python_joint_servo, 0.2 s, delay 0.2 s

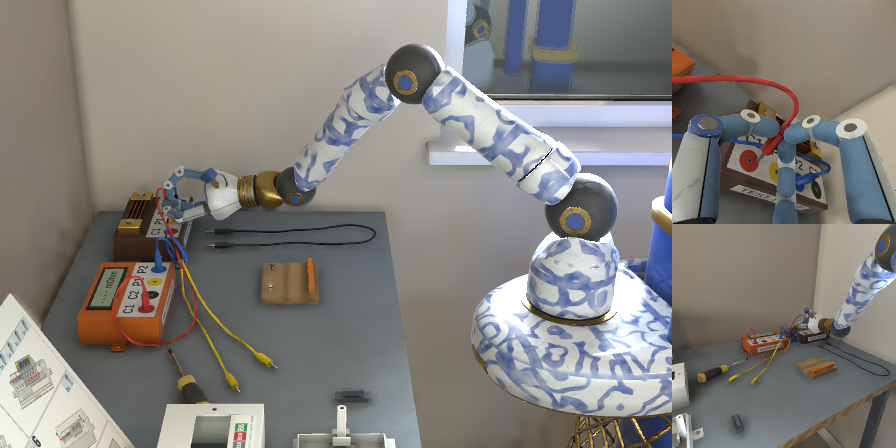R joints 37 51 -2 93 -26 -48 93, 690 -392 115, 93 -32 -16, -28 -93 24, 6, tips 0 -14 132, 5 6 130, -7 8 130. Torso joints 455. Base. Camera 757 1198 833, -22 -87 -44, -97 24 1
arm.servo_j([0.637, 0.893, -0.040, 1.624, -0.452, -0.835, 1.620])
arm.gripper.move(0.006)
arm.move_thumb(0.000, -0.014, 0.132)
arm.move_index(0.005, 0.006, 0.130)
arm.move_middle(-0.007, 0.008, 0.130)
torso.move(0.455)
base.move(0.000, 0.000, 0.000)

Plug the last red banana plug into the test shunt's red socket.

arm.servo_j([0.637, 0.912, -0.038, 1.612, -0.446, -0.846, 1.619])
arm.gripper.move(0.000)
arm.move_thumb(0.000, -0.001, 0.123)
arm.move_index(-0.006, -0.005, 0.118)
arm.move_middle(0.004, -0.004, 0.119)
